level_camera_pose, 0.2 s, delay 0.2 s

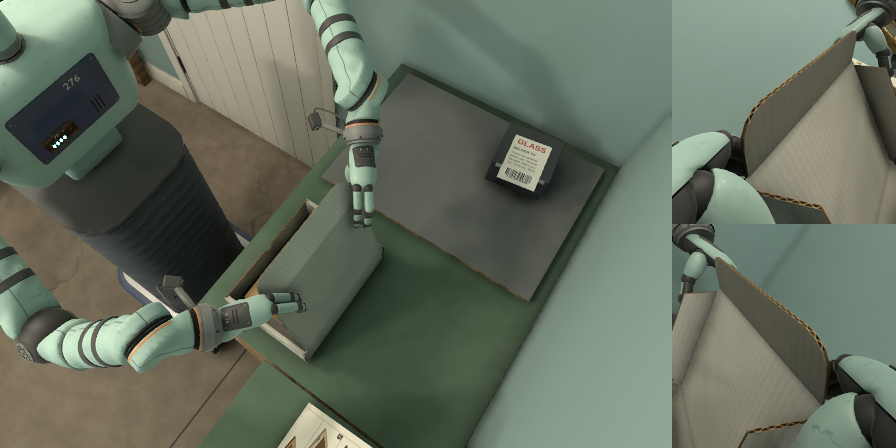R -123 731 209, 39 88 26, 89 -43 11, 42, tips 13 12 104, 18 67 105, 3 67 105. L -4 732 375, -11 88 -46, -19 44 88, 41, tips 13 -13 104, 18 -67 105, 3 -67 105. Base. Camera 925, -5 90 43, 100 5 0
R469683302539588526589457511042t500500500i500500500m500500500 L499683344489588454481544588041t500500500i500500500m500500500 B500500500

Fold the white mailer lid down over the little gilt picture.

R459692310552584517581446523039t504503500 L488692351501584445495555584039t503498500
